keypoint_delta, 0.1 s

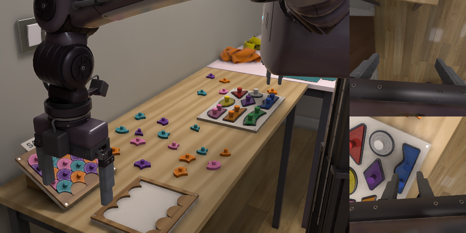R 403 514 1530, 0 100 0, 100 0 -4, 34. L -156 373 560, 0 100 0, 89 0 -45, 110. Base. Camera 609, 1 40 92, 100 -1 0

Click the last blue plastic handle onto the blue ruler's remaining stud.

R500472500500500500500500500 L500500499500500501500500501 B500500500
